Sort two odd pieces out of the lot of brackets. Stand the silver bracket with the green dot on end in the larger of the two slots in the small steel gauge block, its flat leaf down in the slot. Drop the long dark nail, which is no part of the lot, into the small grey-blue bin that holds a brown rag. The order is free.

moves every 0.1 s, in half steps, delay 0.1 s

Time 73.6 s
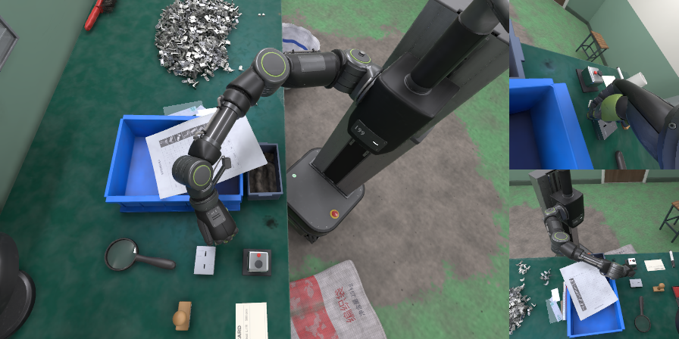C566 R493671280494600495555499416000t515542614i519564612m506550567r488546559l475544555e518616367

R489498485498552500500
R487498485498552500500
R485498483500550502500
R484500479500550502500
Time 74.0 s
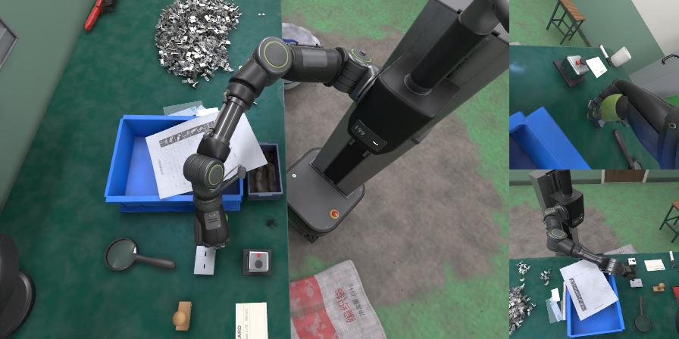C566 R490670276492600497521499402000t515542614i519564612m506550567r488546559l475544555e518611370

R489502481500550500500e515470485
R493504486500548500500
R496508494500536502500
R500510498498522502500
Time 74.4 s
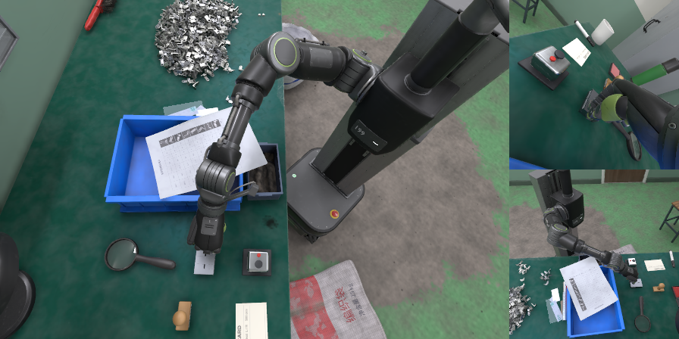C566 R487671273492600501485500401000t515542614i519564612m506550567r488546559l475544555e521605366

R502508500t502505499m500500499l500501499
hold
hold
R502498500
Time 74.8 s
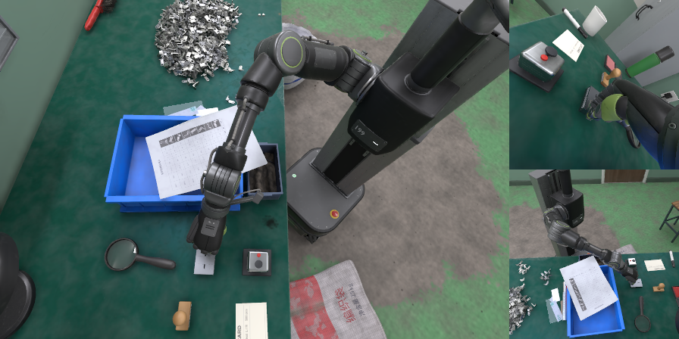C566 R486673273491600501476499403000t516542614i519564612m506550566r488546559l475544554e523602365

hold
R502500500
R504504502
R504506502500502500500
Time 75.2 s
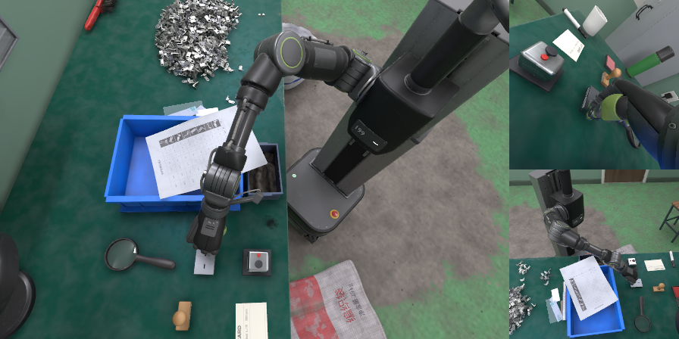C566 R486673273491600501476499403000t516542614i519564612m506550566r488546559l475544554e523602365

R504506500
hold
hold
Rt500503500i500498500
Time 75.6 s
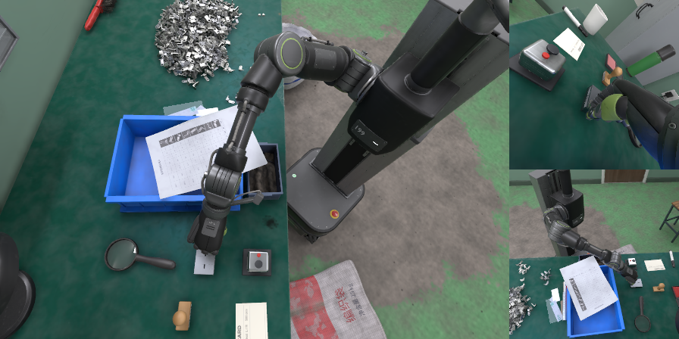C566 R487675273491600501475499403000t516542614i519564612m506550566r488546559l475544554e523602365

Rt500501500i500499500
Rt500499500i500501500
Rt500498500i500501500
Rt501498500i500503500
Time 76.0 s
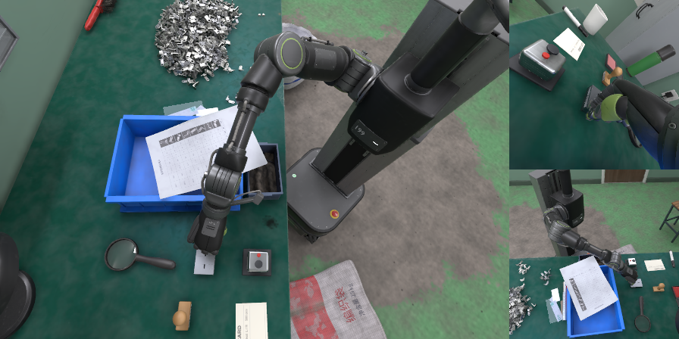C566 R487675273491600501475499403000t515541614i519565612m506550566r488546559l475544554e523602365

Rt500497500
Rt501492500i499508501m500500502r500500502l500500501
Rt500490500i498508501
Ri498508501r500500504l499500502
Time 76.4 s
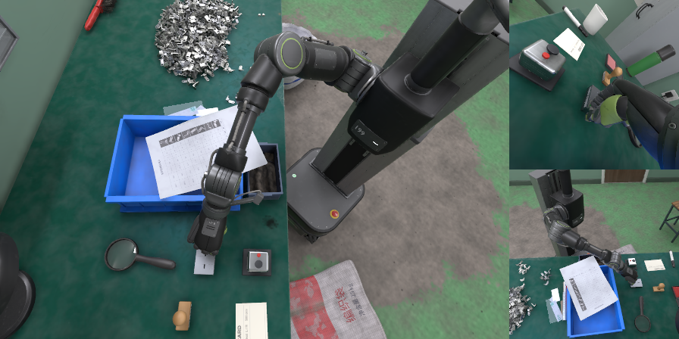C566 R487675273491600501475499403007t516537614i518570613m506550567r488546560l475544554e523602365

Rt500495499i499503500m500500502r500500502l499500502
R502494500i500499500r500500502l500499503
R502488496m500500502
R502476496i500497500m500500502r500500501
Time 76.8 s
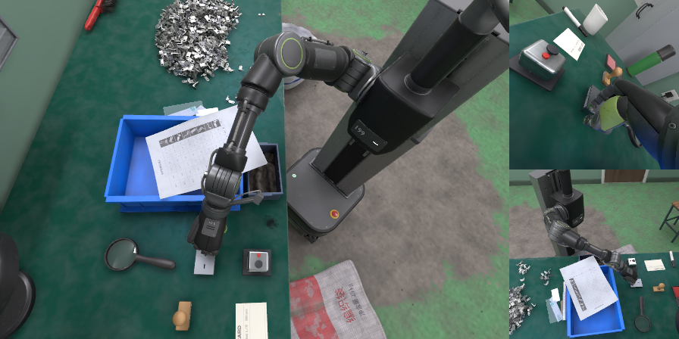C566 R487674273491600501475499403015t516530613i518574613m506550569r488546563l474544557e523602365

R504466496i500496500
R502466498500500500500
R502480500i500498500
hold
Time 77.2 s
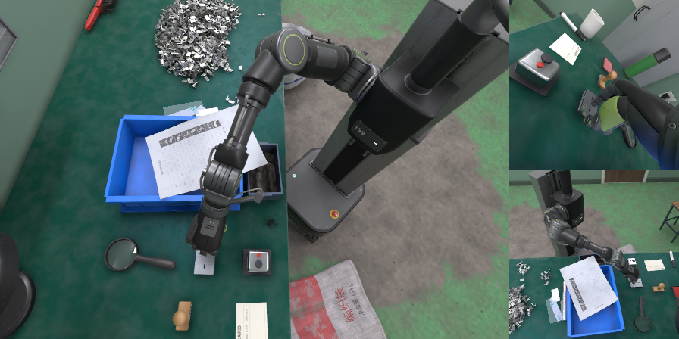C566 R487669272491600501475499403014t516530613i518570613m506550570r488546563l474543558e523601365

hold
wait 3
R504500502
hold
hold
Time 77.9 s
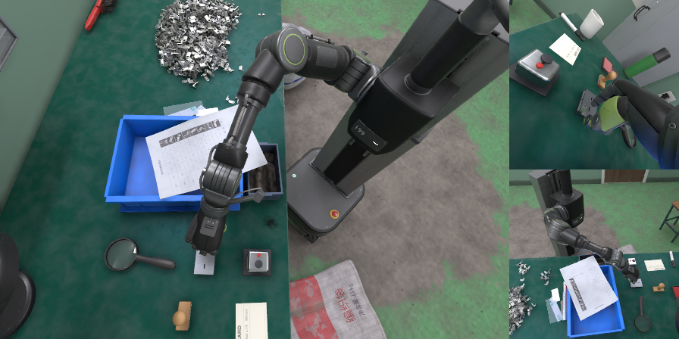C566 R487669272491600501475499403014t516530613i518570613m506550570r488546563l474543558e523600365

R502496500
hold
R502496500500502498500t500498500i500502500
R502494500499514492500
R500492498499530484500
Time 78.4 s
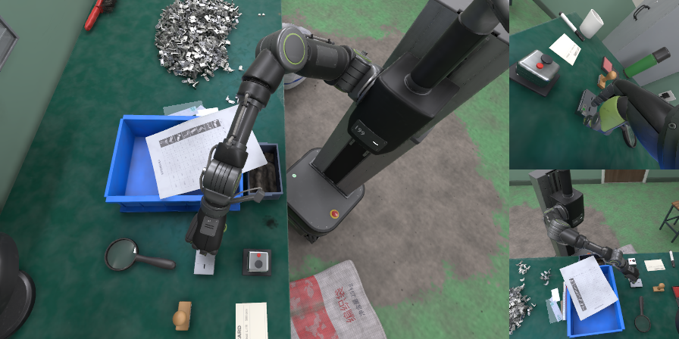C566 R487668272493600501474499404014t516529613i518570613m506550570r488546563l474543558e523600365

R500488498498544478500
R498486498498554474500
R498486498498558472500
R498484498498558470500
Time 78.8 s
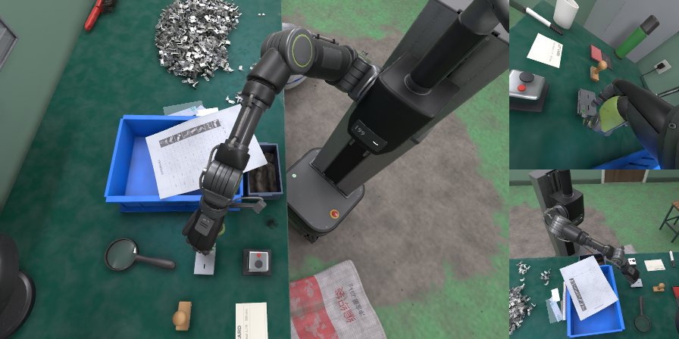C566 R486667272510600499444505417015t516528613i518570613m506550570r488546563l474543558e526597362

R500486498498558470500e513494483
R498486500498558470500
R500488500498558470500
R500488500498558472500
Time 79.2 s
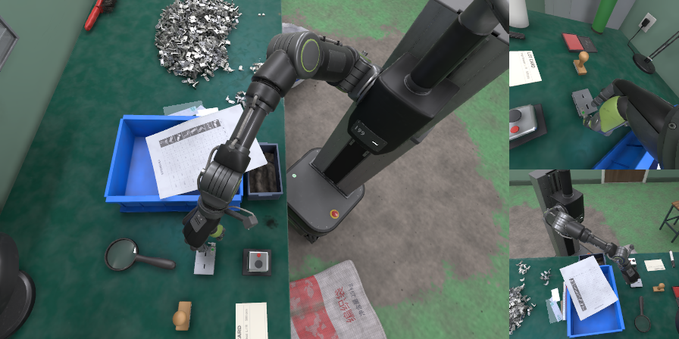C566 R486664272529595489418519447015t516528613i518570613m506550570r488546563l474543558e529596358

R500490500498558470500
R500492502498558470500
R500494504498558470500
R502494504498558472500
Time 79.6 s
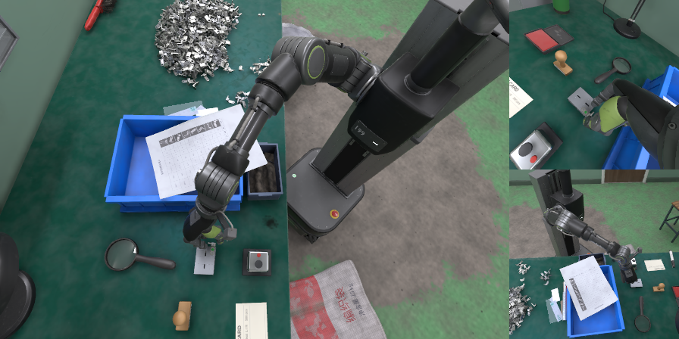C566 R486662271540588475409536479015t516528613i518570613m506550570r488546563l474543558e531595355

R504496504500558474500
R504498504500560476500
R504500504500562478500e507502489
R504502506500560478500
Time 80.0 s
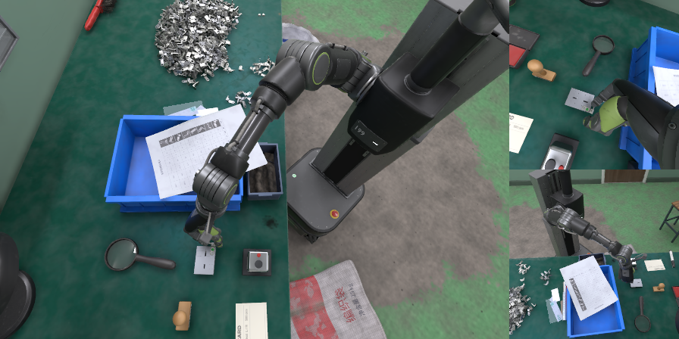C566 R486662272542580456417553516015t516528613i518570613m506550570r488546563l474543558e533595352

R504504506502560478500
R506504506502560478500
R508506505502562478500
R508510505501562480500
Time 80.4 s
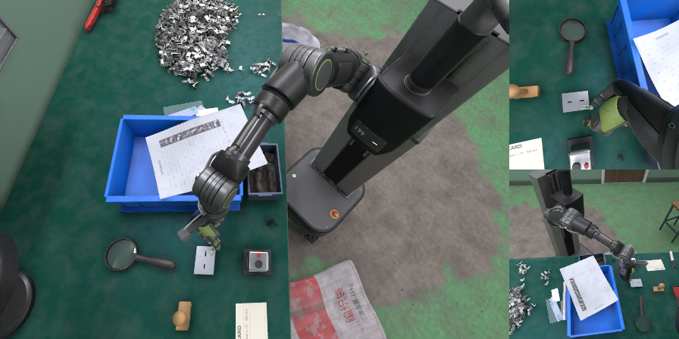C566 R487663272529573439445565552015t516528613i518570613m506550570r488546563l474543558e535596349

R506512506501562480500
R507512508500560478500
R508512505500560478500
R508512505500560478500
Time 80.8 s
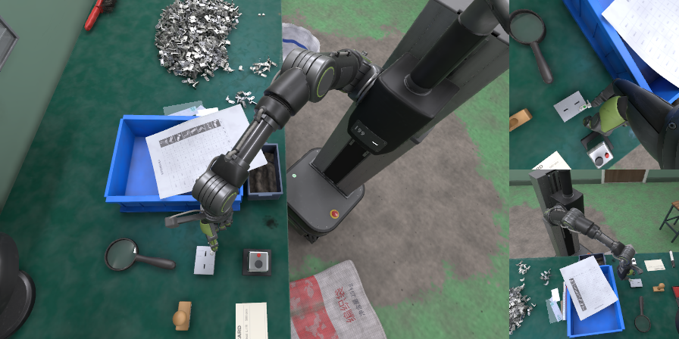C566 R487665273511570430483571568015t516528613i518570613m506550570r488546563l474543558e536597347

R508512505497556480500
R506512506489548483500
R505516508481532491500e488480531
R505518508476514500500
